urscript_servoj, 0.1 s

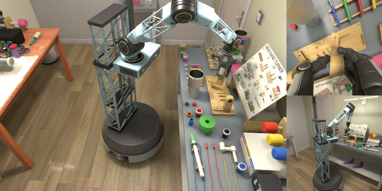R joints 18 45 50 108 -45 50 -32, 657 212 158, 0 0 -100, 5 100 0, 25, tips 0 -22 175, 30 17 176, 0 26 178, -30 23 178. Torso joints 531. Base. Camera 743 -1064 1132, -35 62 -70, 88 47 -3
servoj([0.3072, 0.7798, 0.8809, 1.8782, -0.7804, 0.8736, -0.5522])
rq_move(213)
set_thumb([0.000, -0.022, 0.175])
set_index([0.030, 0.017, 0.176])
set_middle([0.000, 0.026, 0.178])
set_ring([-0.030, 0.023, 0.178])
set_torso([0.531])
set_base([0.000, 0.000, 0.0000])

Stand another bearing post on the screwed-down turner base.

servoj([0.4056, 0.8529, 0.9330, 1.8057, -0.8420, 0.9419, -0.9235])
rq_move(238)
set_thumb([0.000, -0.013, 0.172])
set_index([0.030, 0.016, 0.176])
set_middle([0.000, 0.014, 0.175])
set_ring([-0.030, 0.016, 0.176])
set_base([0.000, 0.000, -0.0001])
